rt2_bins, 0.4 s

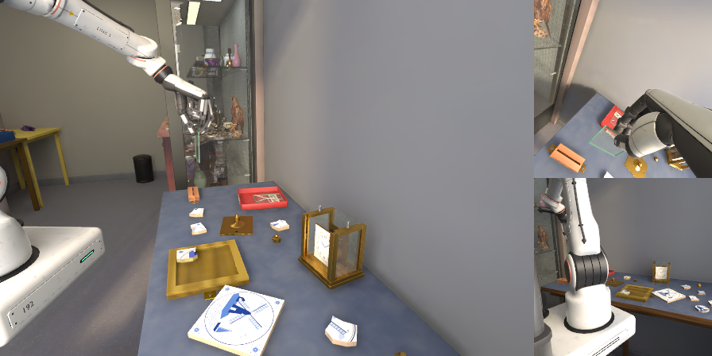R 337 551 271, 5 1 -100, 93 35 5, 0, tips 21 57 176, 34 75 178, 9 77 177, -15 61 79, -32 59 72. Base. Camera 627 -439 398, -4 95 -30, 100 4 -1

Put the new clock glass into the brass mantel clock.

0 177 71 130 128 126 131 255 128 128 128 128 128 128 128 128 128 128 128 128 128 128 128 128 128 128
